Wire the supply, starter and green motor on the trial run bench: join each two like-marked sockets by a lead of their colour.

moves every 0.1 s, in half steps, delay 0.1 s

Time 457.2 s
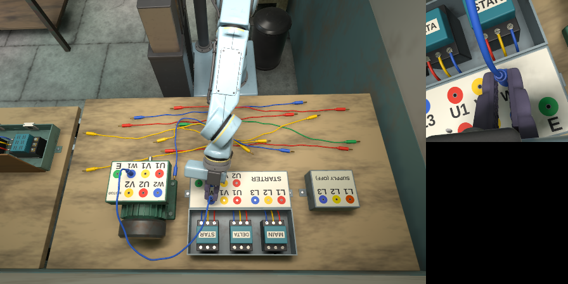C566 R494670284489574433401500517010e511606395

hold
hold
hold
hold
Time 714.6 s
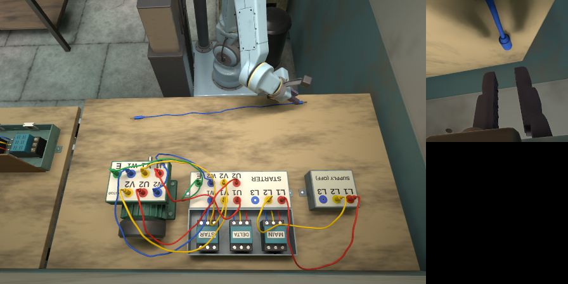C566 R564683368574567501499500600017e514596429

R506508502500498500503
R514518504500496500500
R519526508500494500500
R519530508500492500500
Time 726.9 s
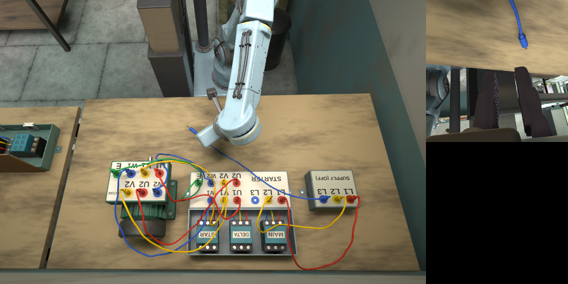C566 R494674340467585541423500437017e523606396

R462528521520482520500
R470526516517484518500
R478520512515486514500
R487514506509490511500
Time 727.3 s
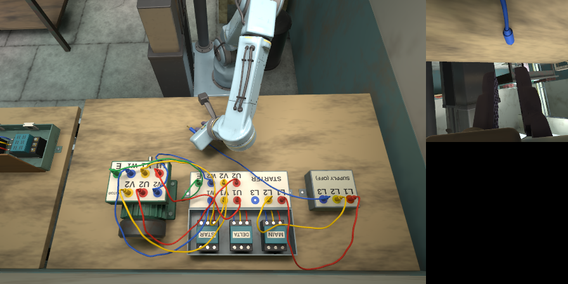C566 R484680345449572547432500427017e525608393

R493510503
R496504502501498503500
hold
hold
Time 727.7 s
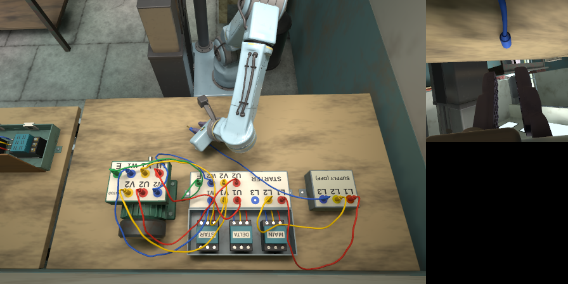C566 R482682346443567548436500423017e527609391

R495508504500500500503
R488518507
R481526507501502498500
R480532506
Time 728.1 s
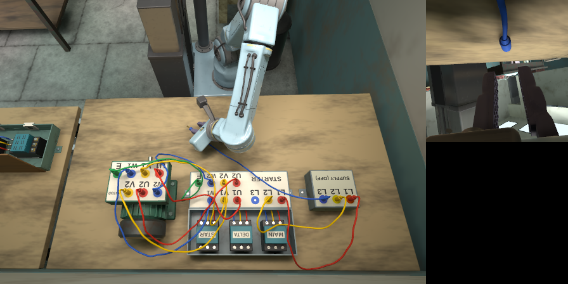C566 R481684347443567548436500423020e526609391

R485530505
R495524504
R499518502
R500512500
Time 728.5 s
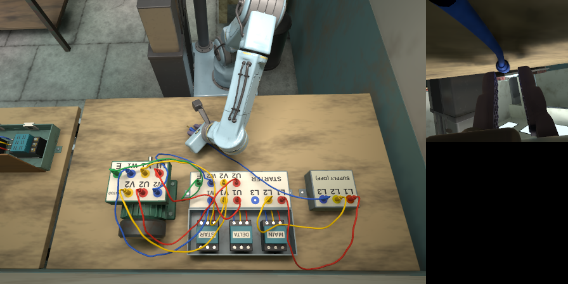C566 R478690348444567548435501424020e526611388

R500506500
hold
hold
R501502498500500500480
hold
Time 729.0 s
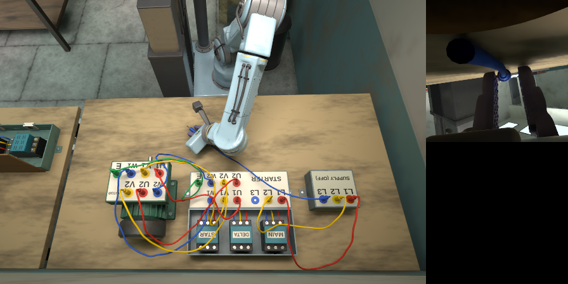C566 R478692348443567548435500424020e526611387

hold
hold
hold
hold
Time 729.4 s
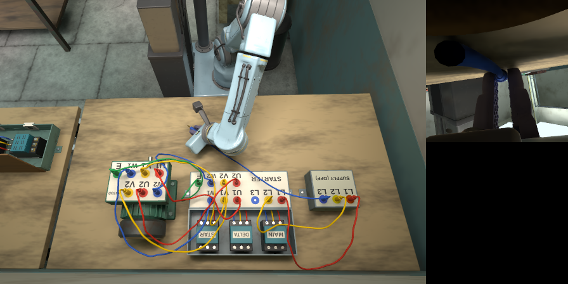C566 R478692348443567549435500424010e526612387

hold
hold
R501492498497502498500
R499480497493502493500
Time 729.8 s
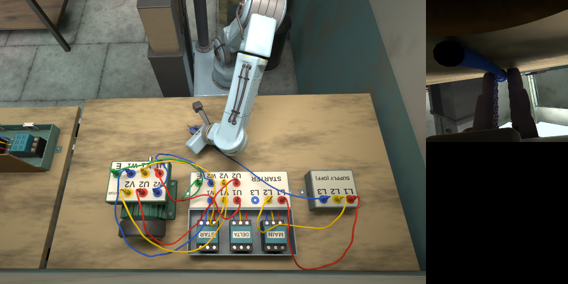C566 R478692348444567548435500424010e526612387

R498458496489504488500
R499436490485506483500
R501418484481508478500
R503406478478510476500
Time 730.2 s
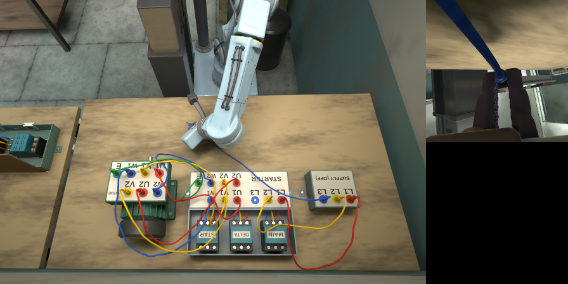C566 R478681346453577543432500426010e522607393

R506400468475510476500
R510404459475510476500
R517410449475510476500
R521416439475510476500
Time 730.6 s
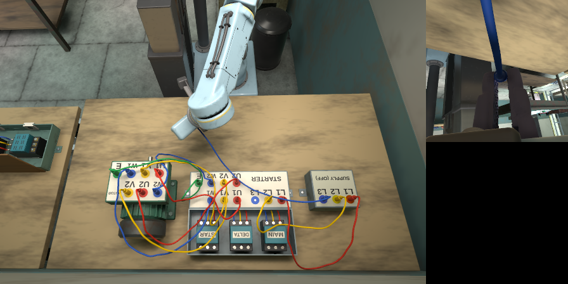C566 R480660338471591530427500432010e517604401

R526426431475508476500
R529434423474508478500
R534444415474510478500
R538454413474510478500
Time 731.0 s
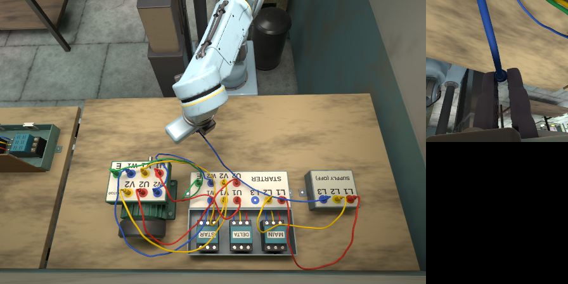C566 R486643323489599513423500437010e515606395

R543462406473510480500
R545468405473510480500
R551478404471510479500
R554488406470510480500
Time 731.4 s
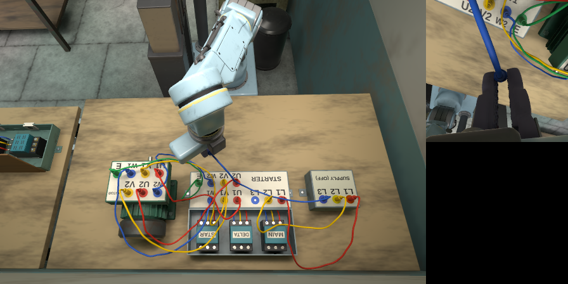C566 R496635303505600493418500442010e512614381

R560502413470510480500
R564520418472510481500
R561534437473508482500
R553546456476508486500
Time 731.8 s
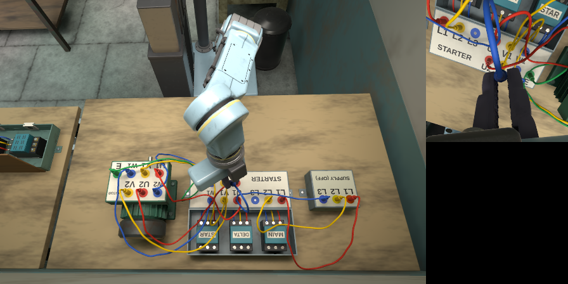C566 R509636285518594471415500448010e512620373

R548550471477508487500
R544560484477508487500
R539568495477508487500
R533574508479508488500e524470551
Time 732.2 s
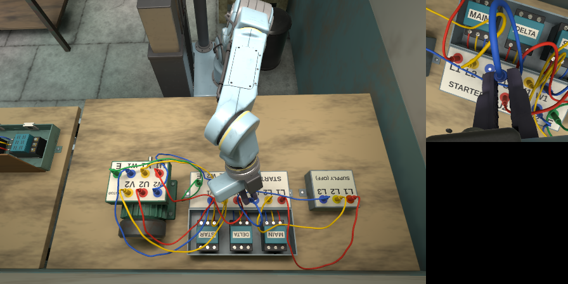C566 R519647280525585454412500452010e518614381

R528582516478508490500
R518576524481506492500
R508562524489504495500
R504550519495502497500
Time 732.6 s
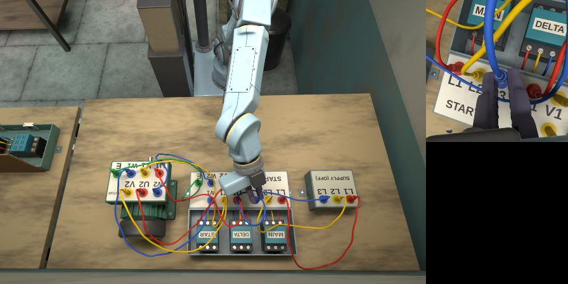C566 R524663283528576441410500457010e521608392

R503534514
R501522506
R501514503500500500500
hold
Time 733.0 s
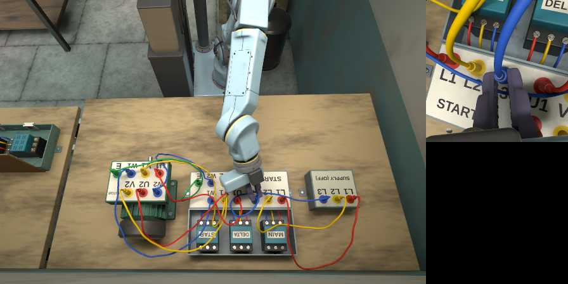C566 R524670286528575440410500457010e520607394

hold
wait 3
R500502500
R501504498
R503508499
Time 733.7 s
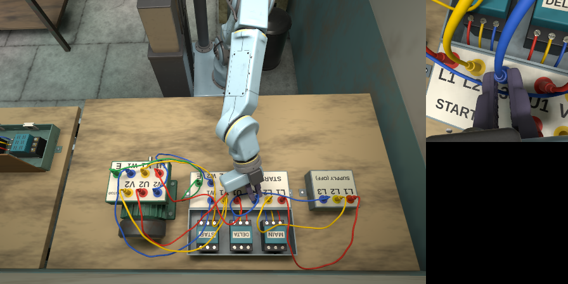C566 R524670286528575440410500457010e520607394

R503510499
R500510500
R500510500
R500508500
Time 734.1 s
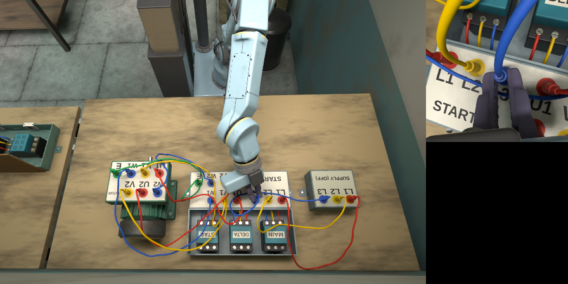C566 R525672286528575440410500457010e520607393

R500508500
hold
hold
hold
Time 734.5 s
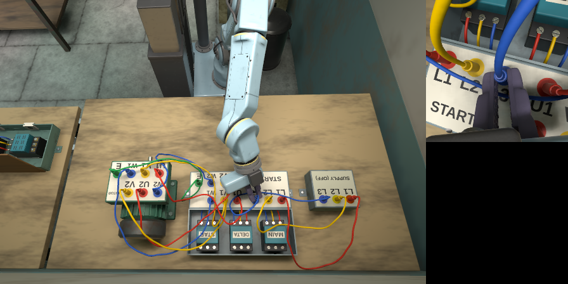C566 R525673286528574439410500457010e520607393

R500510500
R500516500
R500522500
R500524500
R500528500
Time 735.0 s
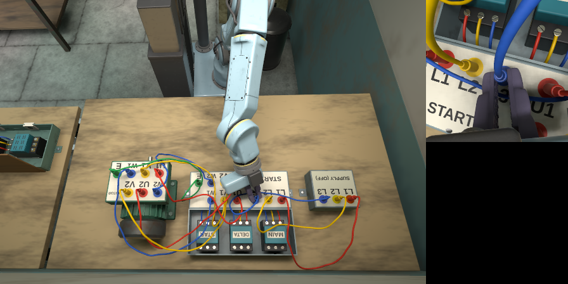C566 R525675286528574439410499457010e520608392

R500526500
R500522500
hold
hold
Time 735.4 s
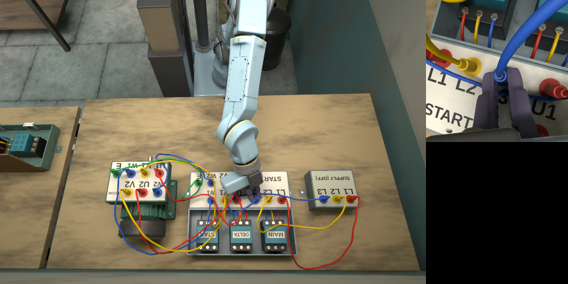C566 R525676286529573438410499457010e519608392

R500516500
R500510500
R500504500
R500500500
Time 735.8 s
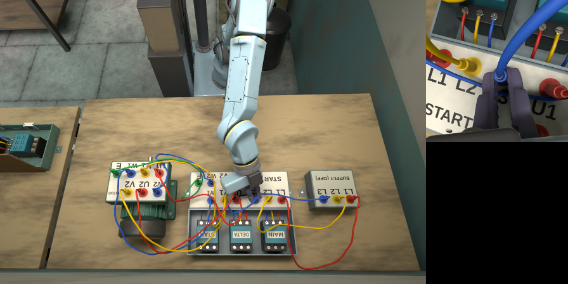C566 R525676286529574439410499457010e519608392

R500498500
hold
hold
R500498500500500500510
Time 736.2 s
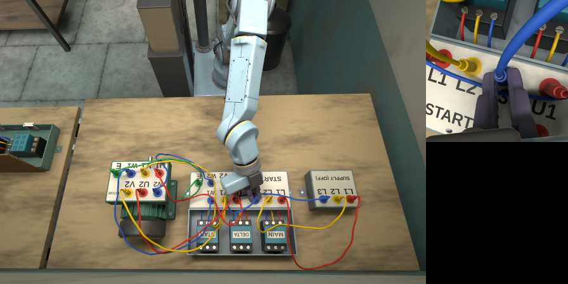C566 R525676286528575440410500457010e520608392

R500498500500500500507
hold
hold
R500500500
R499498502
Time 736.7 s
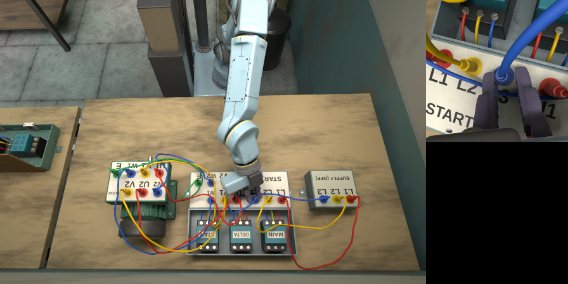C566 R525675286528575440409500457017e520608392

R498492506
R497482512
R495470523
R490458534
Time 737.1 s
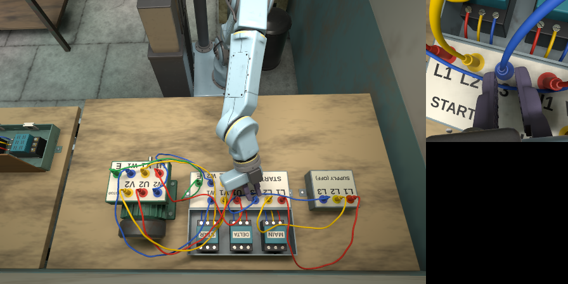C566 R524673288528575440410500457017e520607394

R489450550
R487448563
R489450574
R493456587
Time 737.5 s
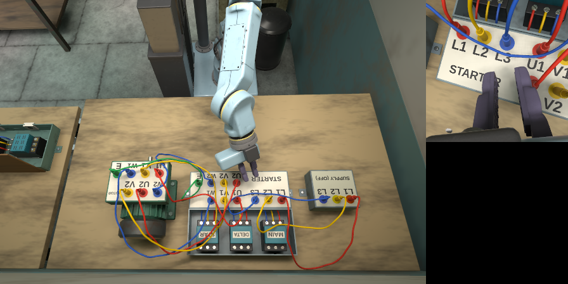C566 R521662300528574439409500458017e517601406

R498462594
R502466599
R506472597
R506478597
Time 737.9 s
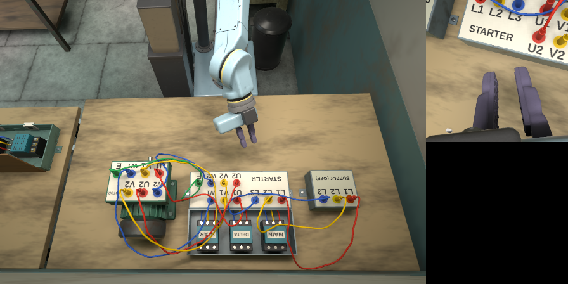C566 R521653321528574439409500458017e511596428

R507482591
R507486581
R507490562
R506492545
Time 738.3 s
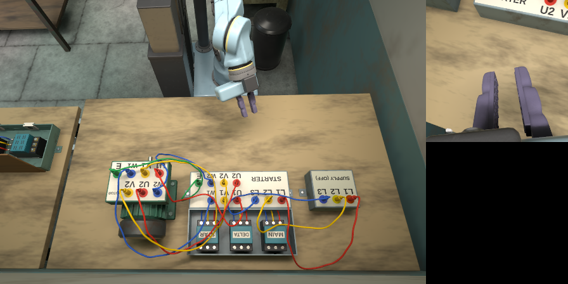C566 R522650340528574439409500458017e502596449

R505496529
R502498518
R502500508
hold
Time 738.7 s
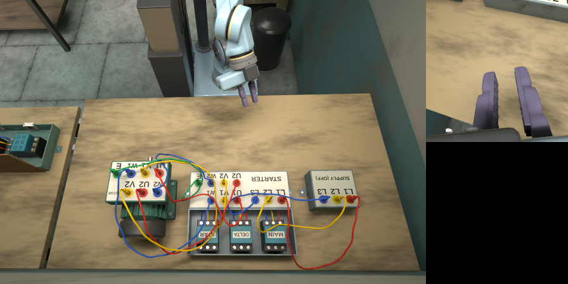C566 R523649346528575440409500457017e500597456

hold
hold
hold
hold
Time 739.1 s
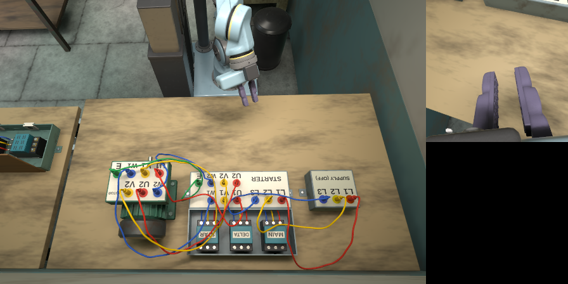C566 R523649346528575440410500457017e500598457

hold
hold
hold
hold
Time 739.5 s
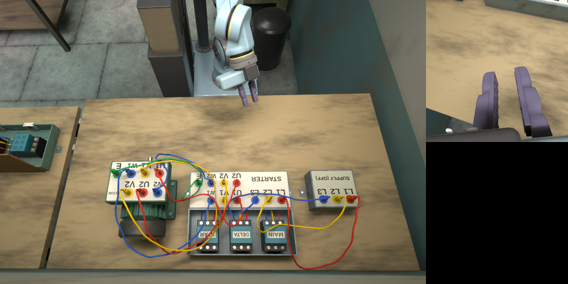C566 R523649346528575440410500457017e500598457

done
